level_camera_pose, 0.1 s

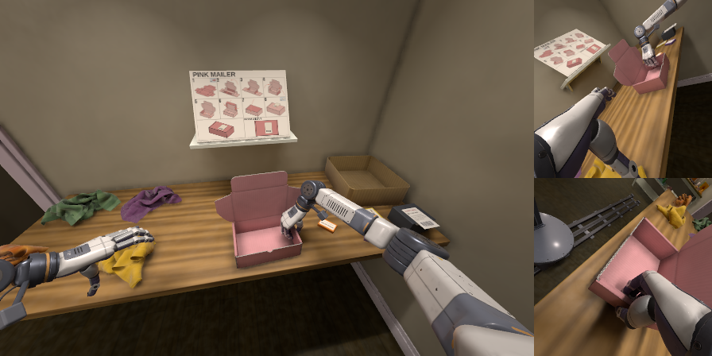R 113 605 489, 20 98 5, -95 20 -25, 5, tips 15 39 123, 21 59 124, 4 59 124, -12 58 120, -28 59 109. L -385 469 278, 22 94 27, -61 34 -71, 96, tips 15 36 106, 21 -129 107, 4 -130 108, -12 -131 104, -31 -125 84. Base. Camera 1461, 0 55 84, 100 0 0
R528651372520598505405520475005t500500500i500500500m500500500r500500500l500500500 L404617319522594527439534429096t500500500i500500500m500500500r500500500l500500500 B500500500

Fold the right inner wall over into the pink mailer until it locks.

R528652372520598505405521475000t500501500i500499500m500499500r500499500l500501500 L404617320522594526439534429096t499500500i501499500r500499500l500499500
